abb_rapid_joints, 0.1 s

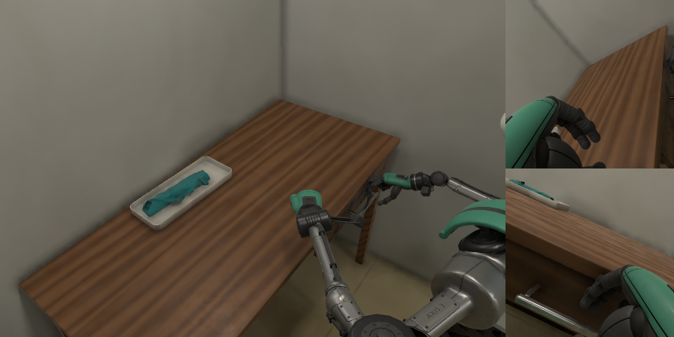R joints 3 19 -5 99 56 -35 -25, 530 -159 723, 31 41 -86, 87 23 43, 33, tips 15 24 124, 24 69 125, 7 74 127, -10 40 67, -21 39 60. L joints 64 94 -66 127 97 -24 -15, 471 243 938, 27 -21 -94, -72 61 -35, 22, tips 15 -28 124, 24 -65 125, 6 -66 125, -10 -40 66, -21 -39 59. Torso joints 221. Base. Camera -44 808 1708, 63 -47 -62, -62 -79 -4
T_ROB_R: MoveAbsJ [3.4,18.6,-5.2,99.4,56.0,-35.2,-24.8], vmax, fine, tool0;
T_ROB_R: g_MoveTo 32.5;
T_ROB_R: Set_thumb [15.1,23.8,124.0];
T_ROB_R: Set_index [24.0,69.1,125.5];
T_ROB_R: Set_middle [6.6,73.6,126.5];
T_ROB_R: Set_ring [-10.2,40.3,67.0];
T_ROB_R: Set_little [-21.1,39.4,59.7];
T_ROB_L: MoveAbsJ [64.2,93.5,-66.0,126.5,97.4,-23.7,-15.0], vmax, fine, tool0;
T_ROB_L: g_MoveTo 22.4;
T_ROB_L: Set_thumb [15.1,-28.2,124.3];
T_ROB_L: Set_index [23.7,-65.4,125.5];
T_ROB_L: Set_middle [6.2,-65.7,125.3];
T_ROB_L: Set_ring [-9.7,-40.3,65.9];
T_ROB_L: Set_little [-21.3,-39.2,59.2];
Set_torso [220.8];
Set_base [0.0,0.0,0.0];

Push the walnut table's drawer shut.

T_ROB_R: MoveAbsJ [3.0,19.1,-4.7,100.5,55.9,-36.0,-24.1], vmax, fine, tool0;
T_ROB_R: g_MoveTo 30.7;
T_ROB_R: Set_thumb [15.0,23.9,124.0];
T_ROB_R: Set_index [24.0,69.0,125.5];
T_ROB_R: Set_middle [6.6,69.6,125.5];
T_ROB_R: Set_ring [-10.5,40.3,67.2];
T_ROB_R: Set_little [-20.8,39.4,59.8];
T_ROB_L: g_MoveTo 22.6;
T_ROB_L: Set_thumb [15.4,-27.6,124.7];
T_ROB_L: Set_index [23.9,-66.0,125.6];
T_ROB_L: Set_middle [6.2,-65.6,125.3];
T_ROB_L: Set_ring [-9.7,-40.3,66.0];
T_ROB_L: Set_little [-20.8,-39.6,58.5];
Set_base [0.0,-0.1,0.0];
